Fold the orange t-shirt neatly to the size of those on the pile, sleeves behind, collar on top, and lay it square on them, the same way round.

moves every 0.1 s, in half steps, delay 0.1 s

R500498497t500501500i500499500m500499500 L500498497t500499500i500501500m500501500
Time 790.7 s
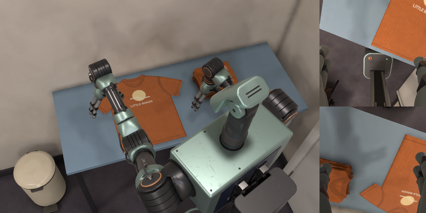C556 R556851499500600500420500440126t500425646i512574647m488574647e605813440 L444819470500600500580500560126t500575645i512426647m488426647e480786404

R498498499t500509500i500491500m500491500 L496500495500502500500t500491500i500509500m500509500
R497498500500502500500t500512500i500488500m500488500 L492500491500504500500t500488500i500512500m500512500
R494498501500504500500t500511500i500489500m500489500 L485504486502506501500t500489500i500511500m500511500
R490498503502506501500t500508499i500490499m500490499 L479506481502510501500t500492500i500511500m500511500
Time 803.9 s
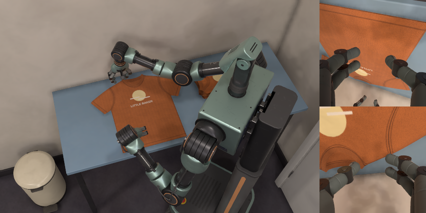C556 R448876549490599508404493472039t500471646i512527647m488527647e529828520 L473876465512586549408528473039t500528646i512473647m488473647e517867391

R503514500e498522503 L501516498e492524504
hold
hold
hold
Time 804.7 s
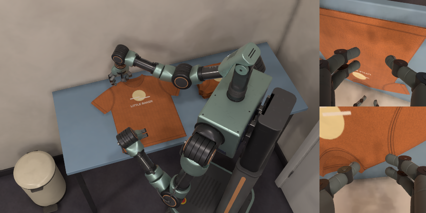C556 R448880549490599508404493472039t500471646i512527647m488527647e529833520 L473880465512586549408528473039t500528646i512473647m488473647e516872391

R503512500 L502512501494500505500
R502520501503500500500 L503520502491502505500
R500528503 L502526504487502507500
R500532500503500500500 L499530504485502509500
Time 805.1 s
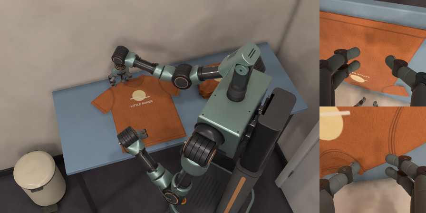C556 R448882549491599509404493472039t500471646i512527647m488527647e529833520 L472882465510588546407525473039t500528646i512473647m488473647e519874396

R500532503503500500500 L500530503487500510500
R500532500 L502530501487500510500
R500528500503500500500 L503528502485502509500
R500524500 L502524504488502509500
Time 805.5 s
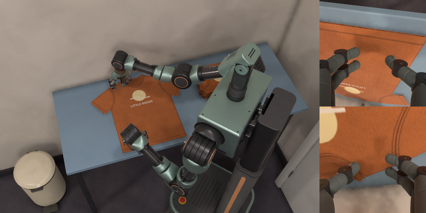C556 R447890549491599510404495471039t500471646i512527647m488527647e529833520 L472889465504593537406516471039t500528646i512473647m488473647e527875406

R502520501 L499518504489500507500
R503516500 L499514502492500507500
R503510500501500498500 L502510501495500504500
R503506500 L503508500496500502500
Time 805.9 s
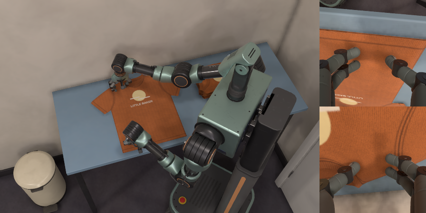C556 R447894549492599511404495471039t500471646i512527647m488527647e528832520 L471894466500596529405509471039t500528646i512473647m488473647e533875414

R501504498 L503506500496500502500
R503504500 L500504500
L500502500
hold
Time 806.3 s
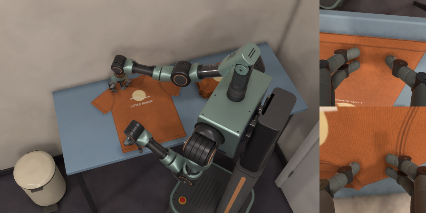C556 R447896549492599512404496471040t500471646i512527647m488527647e528830521 L472896466499596527405507471039t500528646i512473647m488473647e535875417

hold
Lt500501500
hold
hold
Ri500501500
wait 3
R503502500 L500502500t500501500
R503504500 L500504500
Lt500502500
R503504500 L502504501
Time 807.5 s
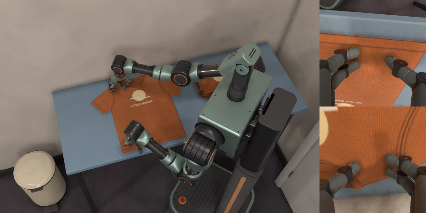C556 R447896549492599512404496471039t500471645i512528646m488527647e527829521 L471896466499596527405507471039t500528645i512472647m488473647e534875416

hold
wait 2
Rt500507498i500495499m500495499 Lt500494499i500506499m500506499
Rt500516495i500488497m500488497 Lt500485496i500512497m500512497
R503504500500500503500t500524492i500482495m500482495 Lt500476491i500519494m500519494
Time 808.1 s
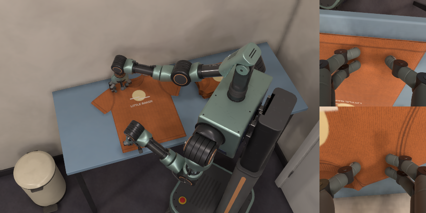C556 R447896549492599512404496471034t500474644i512526646m488525646e527829521 L471896466499596527405507471034t500526644i512474646m488475646e534875417

Rt500521492i500483495m500483494 L501502498501500498500t500479492i500518495m500517495
Rt500515495i500486497m500486496 Lt500485494i500514496m500514496
R504498498499500502500t500506499i500492499m500492499 L503498500501500498500t500494500i500508499m500507499
Rt500501502i500496501m500497501 L503498500500500497500t500499503i500504501m500503501
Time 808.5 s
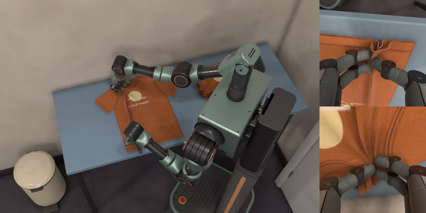C556 R447897549491599512404495471000t500495638i512510642m488508641e528831521 L471897466500596527405508471000t500505638i512491642m488492642e534875416

R503498500500500503500t500499503i500498501m500500502 Lt500502503i500501501m500501501
Rt500498503i500500501m500501502 L500500500501500498500t500502503i500501501m500501501
Rt500497503i500501501m500501502 L500500500502500497500t500503502i500500501m500499501
R503500500499500502500t500497502
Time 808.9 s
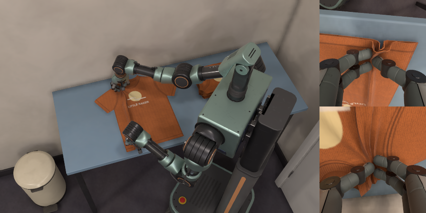C556 R447896549490599512404493471000t500494641i512509644m488508644e529833520 L471896466502596528405510471000t500508642i512491644m488492644e533875415

Rt500497502i500501501m500501501 L502500501500502497500t500501501m500499501
Rt500499501i500499501m500500501 L502500501500502497500t500499500i500501500m500501500
R503500500499500502500t500507497i500494499m500494498 L500500500501500498500t500492497i500506498m500507498
Rt500515492i500487495m500487494 L501500498501500498500t500484492i500512495m500513494
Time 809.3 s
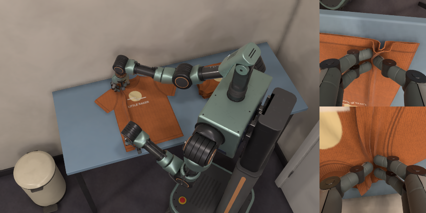C556 R446896549489599511404492472000t500492643i512509644m488509645e529833520 L471896466504596528405512472000t500509643i512492644m488492644e531875414

R504502501t500517491i500486494m500486494 L503500500501500498500t500484492i500513495m500513495
R504502501502500501500t500515492 L502500501500500497500t500485492i500513495
Ri500487494m500490495 Lt500485492i500514495
Rt500514492i500487494m500490495 Li500514494m500511495
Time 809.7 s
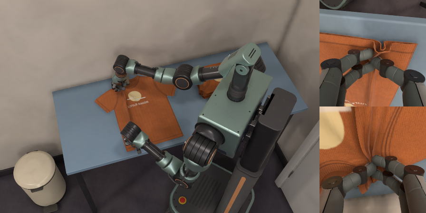C556 R447896549488599511405491472000t500497641i512507644m488503643e530835520 L471896466505596528405514472000t500506642i512493644m488496643e530875413

L501500498t500484491
Ri500486494 Li500514494
hold
Rm500489495
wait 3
R503496500t500514492 L502494501503500500500
R504488501 L501488498504500498500
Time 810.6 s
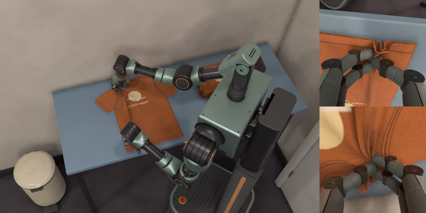C556 R447896549488599511405491472000t500497641i512506645m488502643e530835520 L471896466506596529405514472000t500506642i512493644m488497643e530875413

R504478501497500500500 L501478498508498496500
R506468499t500514492i500487494m500490495 L503470500512498494500
R507456501499500502500m500490495 L506460499515498494500
R510450500498498503500 L508452499517498491500
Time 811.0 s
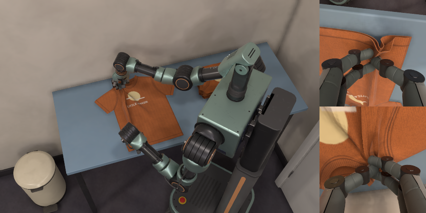C556 R447891550488599510405491472000t500501640i512501643m488501643e530836519 L471891466508593535406519472000t500506642i512493645m488497643e526875409

R512448501 L510448500516496489500
R515450504496500502500 L512448501516496489500
R516450505495500504500t500512494 L516452502514498488500i500515493m500510495
R519452505496500505500 L519454502514498488500
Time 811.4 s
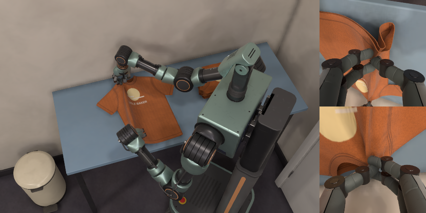C556 R449881550485599507405488471000t500501640i512501643m488501643e531837519 L473881466513588546408529472000t500506642i512493645m488498643e519874400

R522454504498500506500i500491495m500489495 L522454504514496488500
R524456506498500506500t500512493i500490495 L522456504513496487500t500484491
R527456508498500506500 L524458506510498487500
R529460508498500506500i500489495m500488494 L525460507510498487500
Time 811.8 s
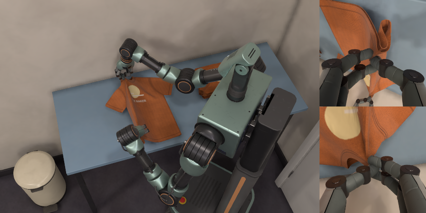C556 R453871551481598505406483472000t500501641i512501643m488501644e533840519 L478871467520582554412539473000t500505642i512493645m488501642e513872393

R531464509498500509500t500513492 L529462508509498489500
R532464507499500512500 L531464506509498489500
R535466507499500512500m500488494 L532468507509498489500t500484491
R537470508499502512500 L534470509509498489500
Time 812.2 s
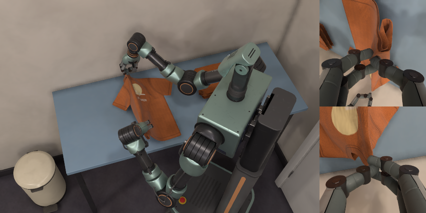C556 R459864553474596504407476472000t500501641i512500643m488501644e536845519 L483864469525576560416548475000t500505642i512493645m488501642e511871391

R535474510500502513500 L535474510507498488500
R538476509499500514500 L535476510505500486500
R540478511499500514500 L537480508505500486500i500516493
R540484511497500513500 L537482508507498488500
